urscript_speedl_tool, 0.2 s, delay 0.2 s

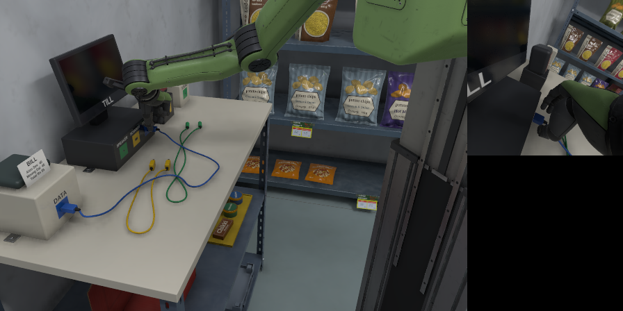R -231 476 1038, -12 98 15, 33 -10 94, 32, tips 12 26 124, 23 72 125, 6 73 125, -10 42 61. Base. Camera 539, 0 49 87, 100 0 0

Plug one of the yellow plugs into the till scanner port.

speedl(in_tool([-0.114, 0.009, -0.072, -0.19, 0.05, -0.03]), a=5)
rq_move(176)
set_thumb([0.000, 0.000, 0.000])
set_index([0.000, 0.000, 0.000])
set_middle([0.000, 0.000, 0.000])
set_ring([0.000, -0.002, 0.005])
set_base([0.000, 0.000, 0.00])
